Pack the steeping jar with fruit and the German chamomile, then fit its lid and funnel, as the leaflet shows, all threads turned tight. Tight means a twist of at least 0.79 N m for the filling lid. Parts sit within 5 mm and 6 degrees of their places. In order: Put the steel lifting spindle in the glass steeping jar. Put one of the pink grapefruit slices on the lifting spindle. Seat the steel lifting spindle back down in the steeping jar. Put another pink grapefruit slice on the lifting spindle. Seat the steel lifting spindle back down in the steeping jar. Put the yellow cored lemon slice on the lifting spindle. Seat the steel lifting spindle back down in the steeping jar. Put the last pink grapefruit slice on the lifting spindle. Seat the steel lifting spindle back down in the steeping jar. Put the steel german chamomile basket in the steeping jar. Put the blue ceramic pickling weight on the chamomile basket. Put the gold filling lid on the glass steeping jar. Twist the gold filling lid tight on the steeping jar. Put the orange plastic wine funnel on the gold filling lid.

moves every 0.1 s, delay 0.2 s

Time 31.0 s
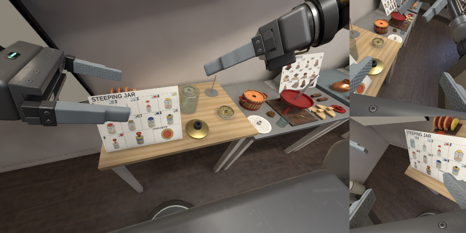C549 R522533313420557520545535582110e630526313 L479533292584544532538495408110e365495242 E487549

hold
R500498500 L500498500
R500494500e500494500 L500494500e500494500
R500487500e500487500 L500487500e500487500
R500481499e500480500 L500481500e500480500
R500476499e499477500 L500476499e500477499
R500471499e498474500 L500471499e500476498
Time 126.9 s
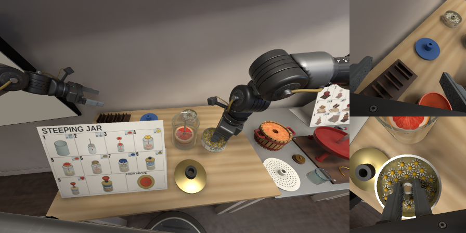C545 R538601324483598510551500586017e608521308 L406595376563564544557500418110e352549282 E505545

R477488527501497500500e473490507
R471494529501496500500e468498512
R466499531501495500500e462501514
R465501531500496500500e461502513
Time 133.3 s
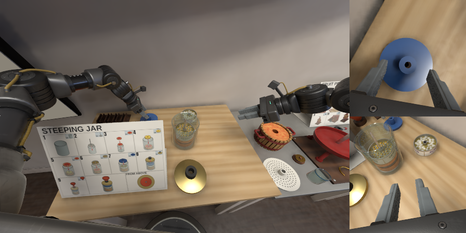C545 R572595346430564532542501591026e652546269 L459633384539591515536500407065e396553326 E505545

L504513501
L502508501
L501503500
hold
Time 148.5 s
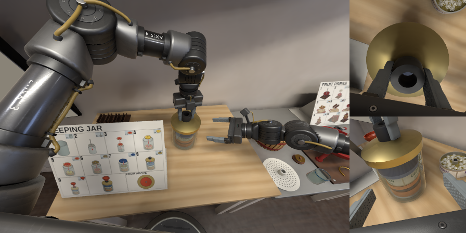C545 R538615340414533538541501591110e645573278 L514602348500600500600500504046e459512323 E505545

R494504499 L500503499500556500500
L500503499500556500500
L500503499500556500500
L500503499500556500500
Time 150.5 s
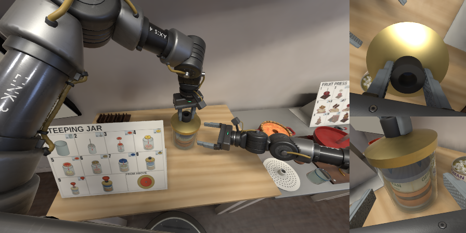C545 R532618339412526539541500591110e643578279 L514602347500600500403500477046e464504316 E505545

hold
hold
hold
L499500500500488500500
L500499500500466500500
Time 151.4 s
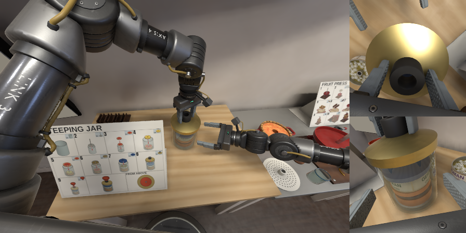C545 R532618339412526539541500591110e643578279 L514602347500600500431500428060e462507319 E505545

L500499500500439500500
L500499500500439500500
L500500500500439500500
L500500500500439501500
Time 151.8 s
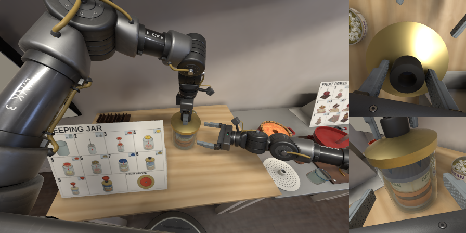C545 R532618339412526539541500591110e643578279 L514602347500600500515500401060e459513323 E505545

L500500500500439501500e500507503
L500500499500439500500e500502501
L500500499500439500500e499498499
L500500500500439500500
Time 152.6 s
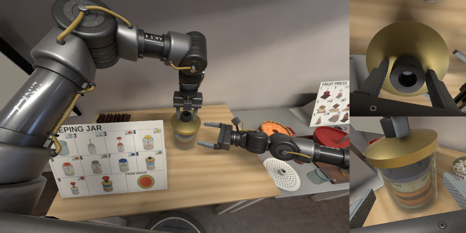C545 R532618339412526539541500591110e643578279 L514602347500600500598500522060e458516324 E505545

L499500500500439500500
R500499500 L500499500500439501500e501500500
L500500500500438500500e501501501
L500499500500439500500e502496498
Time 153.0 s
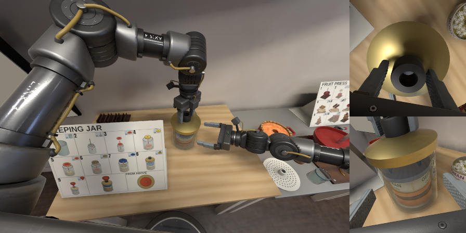C545 R532618339412526539541500591110e644578279 L514602347500600500550500586060e458517325 E505545

L500500499500439500500e500499499
L499500500500440500500e501500500
L500501500500451500500
L499502501500473500500
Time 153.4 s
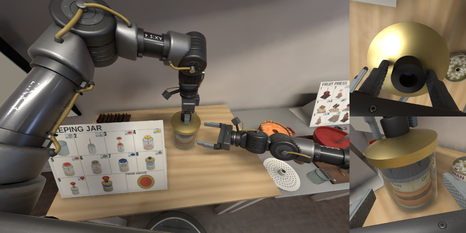C545 R532618339412526539541500591110e644578279 L514602347500600500481500598060e458516324 E505545

L500503500
hold
hold
hold
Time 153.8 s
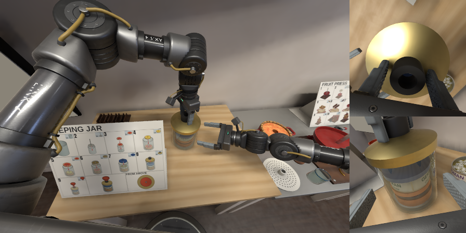C545 R532618339412526539541500591110e644578279 L514603347500600500458500591060e458517325 E505545

L500500499500500500460
L500500500500500500460
L500500500500500500460
L500501499500501500460
L500502499500500500490
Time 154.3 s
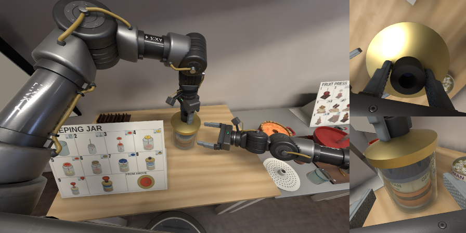C545 R532618339412526539541500591110e644578279 L514603348500600501458500591048e458517325 E505545

L500502499500500500490
R496501501 L500503499500503500490
R489503505 L500505499500509500500
R482504508 L500506499500522500500
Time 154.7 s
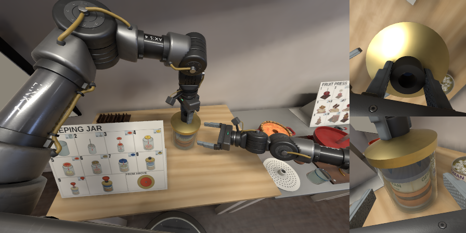C545 R532618339412526539541500591110e643578280 L514603348500600501460500592048e458517325 E505545

R479505510 L500507499500538500500e504494496
R480505509 L500507499500551500500e504490494
R485504507 L500508499500556500500
R489502505 L500508499500557500500
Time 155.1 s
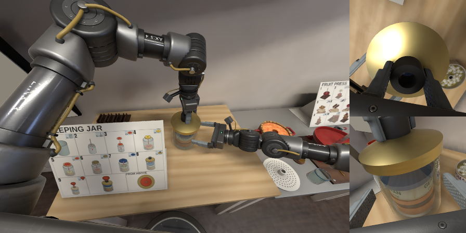C545 R524620343412526539541500591110e638581286 L514603348501600500510500600048e459514324 E505545

R492502504 L500509499500557500500
R493502504 L500509499500558500500
L500509499500558500500e509490492
R494502503 L500510499500557500500
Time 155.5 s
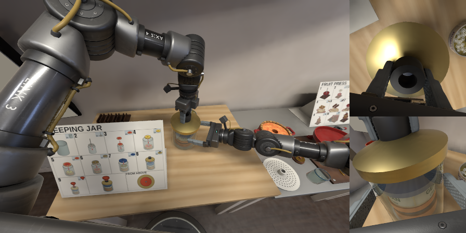C545 R522620344412526540541500591110e635582288 L513603348501600500575500566048e459510322 E505545

L501510499500557500500
L501510499500558500500e505500498
L500511499500557500500e502505502
L500511499500558500500e502505502
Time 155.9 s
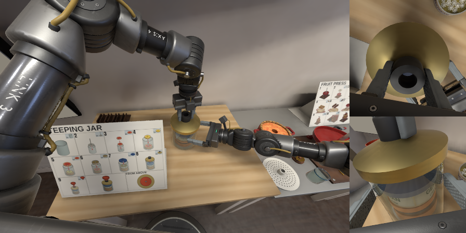C545 R522621344412526540541500591110e635582288 L513603348500600500600500507048e462506319 E505545

L500511499500558500500e502505503
L500511499499558500500e501507504
L500511499499557500500e502506503
L500511499499557500500e502506502
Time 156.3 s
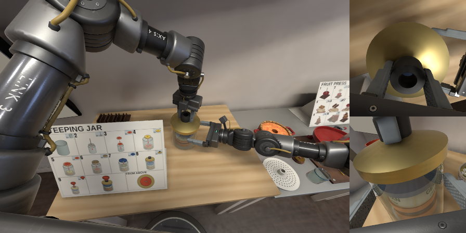C545 R522621344412526540541500591110e635582288 L513603348500600500571500430048e462507319 E505545

L500511499499558500500e503505502
L500511499499557500500e503505502
L500511499499557500500e503506503
L500511499500557501500e503505502
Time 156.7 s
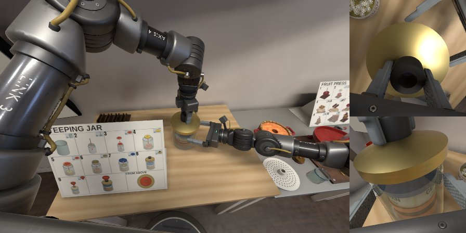C545 R522621344412526540541500591110e635582288 L513603348500600500513500401048e462506319 E505545

L500511499500557501500e503506503
L500511499500550501500
L500510499500538500500
L500510499500528500500e502505502
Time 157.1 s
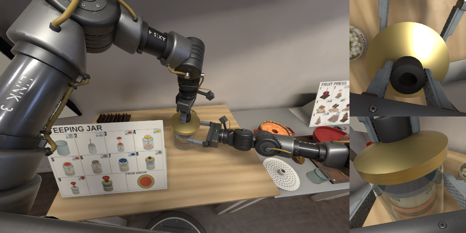C545 R522621344412526540541500591110e635582288 L513604348500600500440500420048e462507319 E505545

L500510499499524500500e500508504
L500510499499524500500
L499511500499524500500
L499511500499520500500
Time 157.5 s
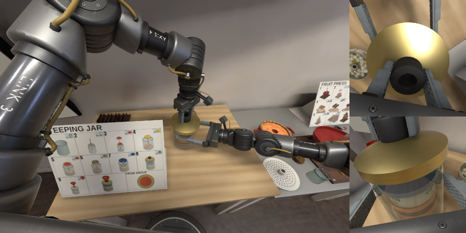C545 R522620344412526540541500591110e635582288 L514603348500600501422500438046e462506319 E505545

R495502503499499500500 L499511500499512500500
hold
hold
L500511500499512500500
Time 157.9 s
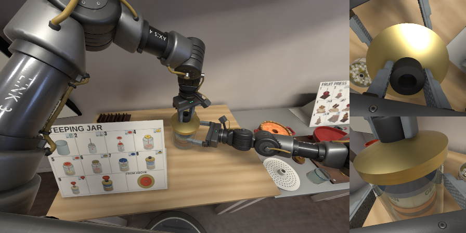C545 R522621344412526540542500591110e635582288 L513603348500600501414500449046e463506318 E505545

R495501502 L500512500499518500500
L500512500499517500500
hold
hold
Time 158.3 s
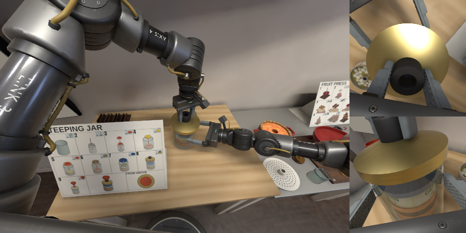C545 R522621345412526540542500591110e635582289 L513603348500600501408500460047e463505318 E505545

hold
R502500499
R510498496 L501511500
R519496492e515489486 L501506500
R525495490e518488482 L501501500
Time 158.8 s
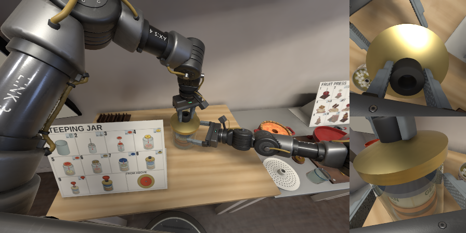C545 R522620344412526540541500591110e637582287 L514603348500600501408500462047e464505317 E505545

R523495491e516489483 L500500500
R518496493
R510497495
R504499498
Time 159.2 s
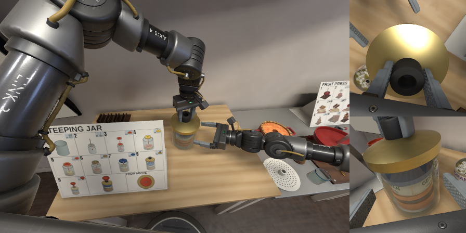C545 R531618340412526539541501591110e643578280 L514603347500600501407500464047e464504316 E505545

hold
hold
L501500499499502500518
hold
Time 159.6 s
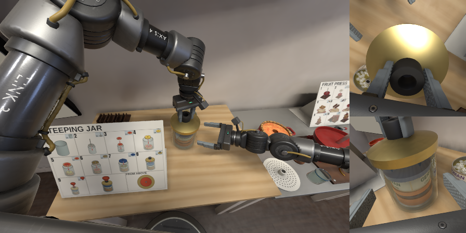C545 R532618339412526539541501591110e644577279 L514603347500600501407500464047e464504316 E505545

hold
L500500500
hold
L499501500500500500500
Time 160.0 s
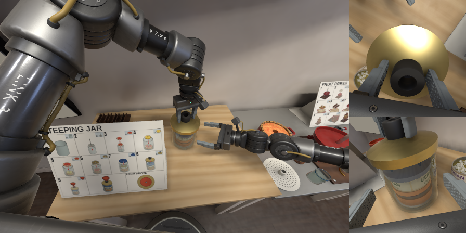C545 R532618339412526539541501591110e643577279 L514603347500600500406500465065e464504316 E505545

hold
L500500500
hold
hold
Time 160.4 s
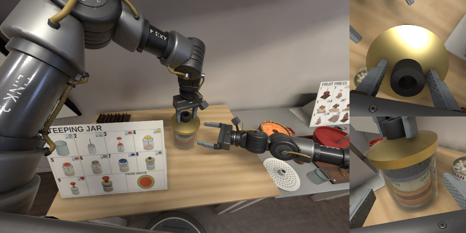C545 R532618339412526539541501591110e643577279 L514603347500600500406500465065e464505317 E505545

hold
L499489500500500500540
L498478500500499500540
L490467500499497498540
L480466498498493496540
L465479499496489494531
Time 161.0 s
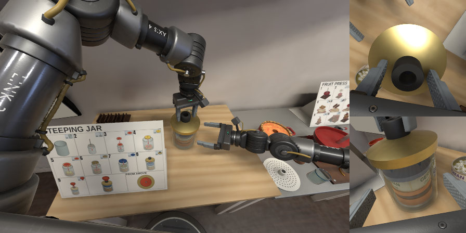C545 R532618339412526539541501591110e643577279 L513598347500600500407500464071e462500314 E505545

L455497499495485492500
L449510499493483491500
L449512499494483490500
L449512498494483490500
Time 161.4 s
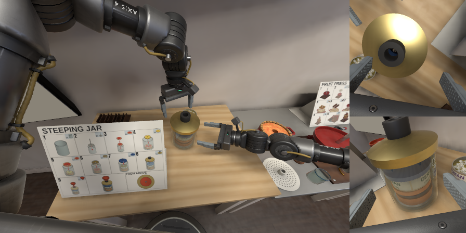C545 R532618339412526539541501591110e643577280 L500592347509599496414506450110e439498317 E505545

L450512497494483491500
L450512498494483491500e428527497
L449512499494483491500
L449512500494484490500
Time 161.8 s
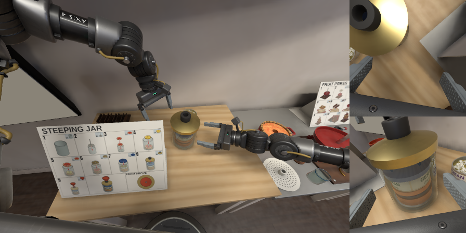C545 R532618339412526539541501591110e643577279 L480596346524597492429511431110e411506318 E505545

L449512499494483490500e434534482
R500500499 L449512499494483491500e437536478
L450512499494483491500e444533474
L449512500493483491500e450529470
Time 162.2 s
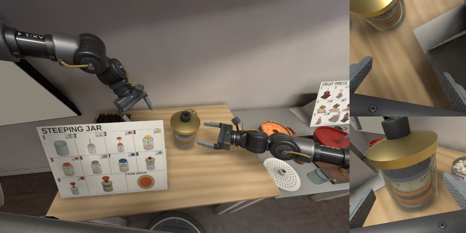C545 R532618339412526539541501591110e644577279 L461601346538592491448514416110e385519311 E505545

L451511500494484491500e453533468
L450511500494483491500
L449511500494483490500
L449511501494483490500
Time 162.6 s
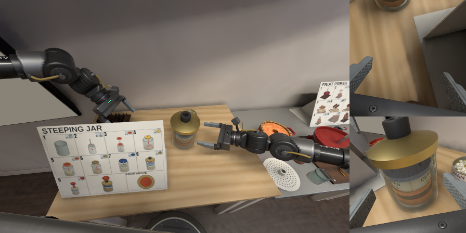C545 R532618339412526539541501591110e643577279 L438606345553585495473511404110e366531298 E505545

L450511501494483491500
L451511501494484491500
L454510501495485492500
L462509501496487493500
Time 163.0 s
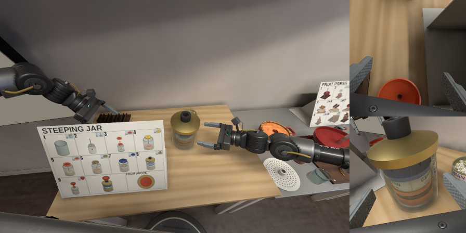C545 R532618339412526539541501591110e644577279 L419610346564577501496505400110e355541285 E505545

L472506500497490495500
L485503500
hold
hold
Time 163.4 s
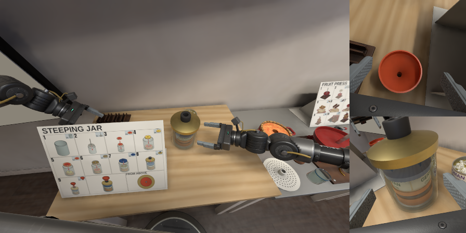C545 R532618339412526539541501591110e644577279 L407613346569572507510500401110e351546278 E505545

hold
hold
L503509502
L506519505499500500500
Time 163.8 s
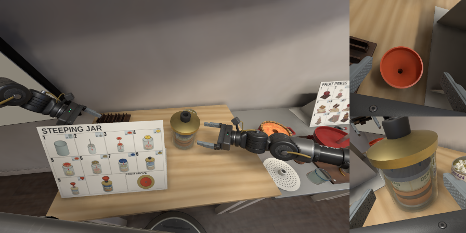C545 R532618339412526539541501591110e643577279 L407613346569572507510500401110e350545278 E505545

L510528507
L513531507
L513528504
L512522501
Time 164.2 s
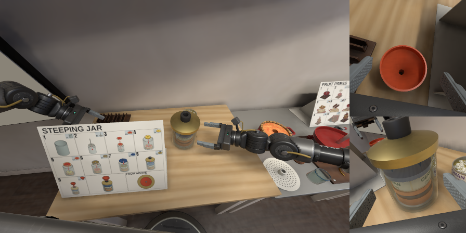C545 R532618339412526539541501591110e643577279 L409621348569572506510499401110e353548283 E505545

L509516500
L507512500
L504507501
hold
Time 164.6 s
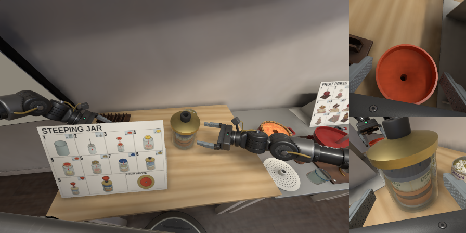C545 R532618339412526539541501591110e644577279 L414629349569572506510499401110e354551286 E505545

hold
hold
L500500500500500500492
hold
L500500500500500500492
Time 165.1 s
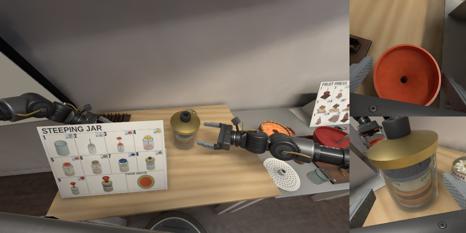C545 R532618339412526539541501591110e644577279 L414630349569572507510499401106e354551286 E505545

L500500500500500500492
L500500500500500500492
L500500500500500500492
hold
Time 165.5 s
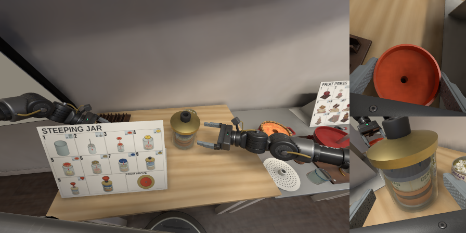C545 R532618339412526539541501591110e644577279 L414631349569572507510499401091e354551286 E505545

hold
L500500500500500500494
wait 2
L500489500
L501476500
L506460500
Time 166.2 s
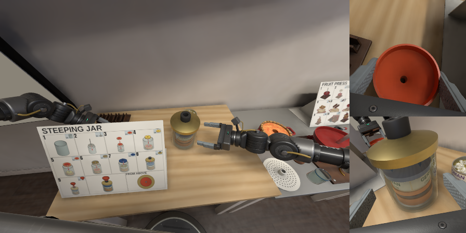C545 R532618339412526539541501591110e644577279 L414630349569572506510499401091e354551286 E505545

L513453499500499500500
L528455500500498500500
L542464500500497500500
L552471500500497500500
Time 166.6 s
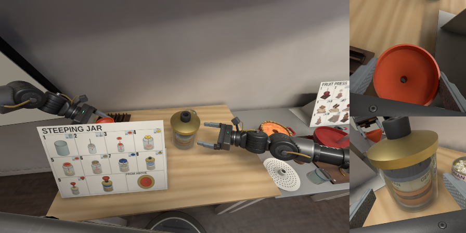C545 R532618339412526539541500591110e644577280 L421612349569572508512500401091e353546283 E505545

L555473500500496500500
L555474500500496500500e512487519
L554474499500496499500e517485522
L554474499500496499500e518484523
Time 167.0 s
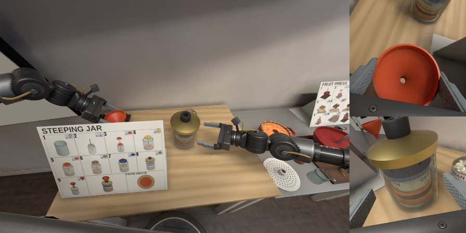C545 R532618339412526539541501591110e644577279 L440603349568573511517499401091e357542289 E505545

L554474499500496499500e523484526
L554474500501496500500e527482528
L553475500501496500500e529480528
L554476500500496500500
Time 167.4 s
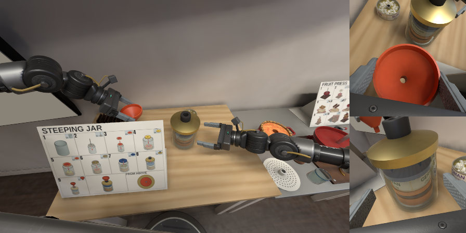C545 R532618339412526539541501591110e644577279 L463592349567572516523500403091e365535299 E505545

L554478499500496500500
L554480500500496500500
L553483500500496499500
L552486500500496499500e543481523
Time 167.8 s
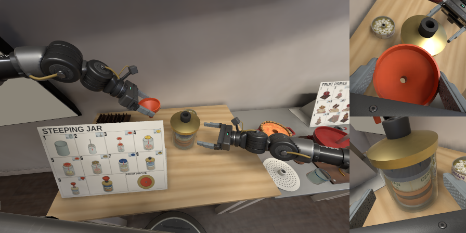C545 R532618339412526539541501591110e643578279 L484584349566573519528499404091e379528310 E505545

L552488499501496499500
L551492499501496500500
L550494499500496500500
L542498500500497500500
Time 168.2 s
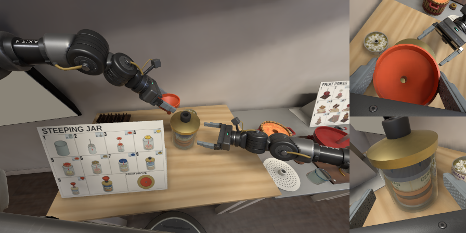C545 R532618339412526539541501591110e643578279 L505579349565572523533499406091e396521319 E505545

L533499500500498500500
L518500500
hold
hold
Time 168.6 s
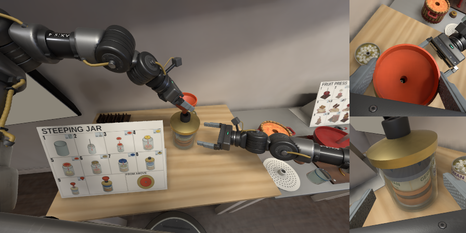C545 R532618339412526539541501591110e643577279 L516579349564573524536499407091e410519324 E505545

hold
hold
L501505500
L501510501
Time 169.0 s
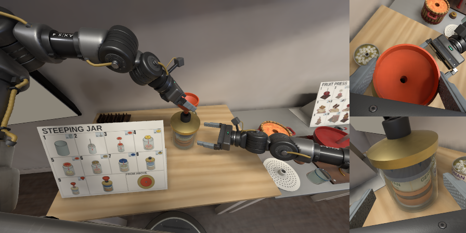C545 R532618339412526539541501591110e644577279 L516579349565572524536499407091e410519324 E505545

L500513501
L499511500
L499510499
L500510499e500505502
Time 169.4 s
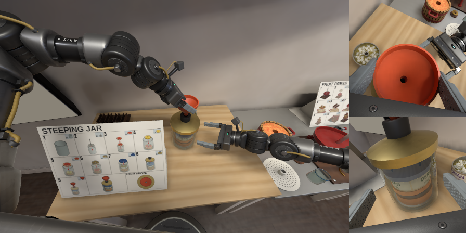C545 R532618339412526539541501591110e643577279 L516583349565572524536499407091e410522325 E505545

L500511500e501505502
L500510500e501505502
L500507500e500503501
hold
